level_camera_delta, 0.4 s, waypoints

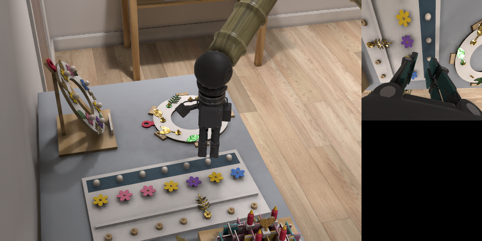R 79 866 995, 0 100 1, 9 -1 100, 30. Camera 961, 1 62 79, 100 -1 0

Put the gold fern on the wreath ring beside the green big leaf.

R498501389500585501501
